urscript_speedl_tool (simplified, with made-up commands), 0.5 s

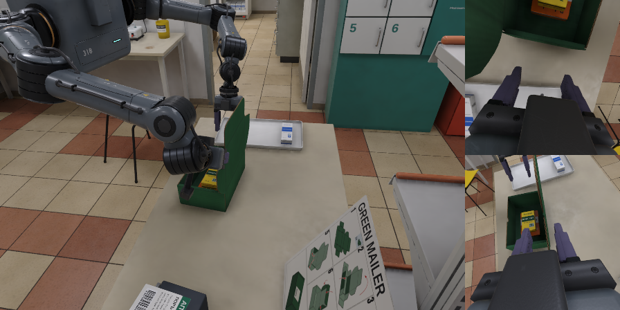R -59 478 673, 23 57 79, 96 0 -29, 40. L -38 600 1021, -7 97 -25, -96 1 28, 70. Base. Camera 722, -2 58 82, 100 3 0

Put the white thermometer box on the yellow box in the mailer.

right: speedl(in_tool([0.000, 0.000, 0.000, 0.00, 0.00, 0.00]), a=5)
right: rq_move(146)
left: speedl(in_tool([-0.192, -0.170, -0.006, 0.02, 0.00, -0.12]), a=5)
left: rq_move(64)
set_base([0.000, 0.000, 0.000])
